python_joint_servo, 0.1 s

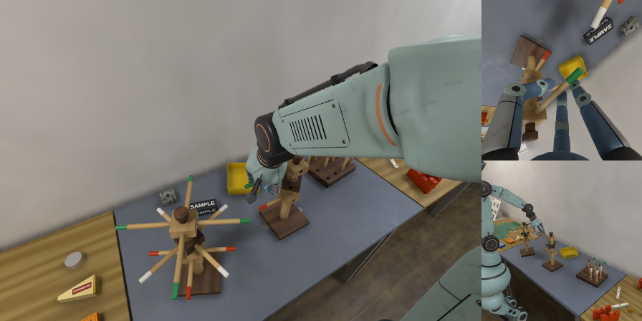R joints 9 -10 130 -6 28 -10, 388 -75 279, 38 -13 -92, 92 14 37, 24, tips 0 -21 145, 14 14 156, -15 9 156. Torso joints 273. Base. Head -29 42. Camera 46 170 730, 65 -35 -67, -48 -88 0
arm.servo_j([0.149, -0.168, 2.272, -0.103, 0.493, -0.180])
arm.gripper.move(0.024)
arm.move_thumb(0.000, -0.021, 0.145)
arm.move_index(0.014, 0.014, 0.156)
arm.move_middle(-0.015, 0.009, 0.156)
torso.move(0.273)
base.move(0.000, 0.000, 0.000)
head.move(-0.499, 0.738)

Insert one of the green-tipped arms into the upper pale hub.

arm.servo_j([0.149, -0.169, 2.273, -0.104, 0.493, -0.179])
arm.gripper.move(0.025)
arm.move_thumb(0.000, -0.026, 0.145)
arm.move_index(0.014, 0.013, 0.156)
arm.move_middle(-0.014, 0.008, 0.156)
head.move(-0.496, 0.738)
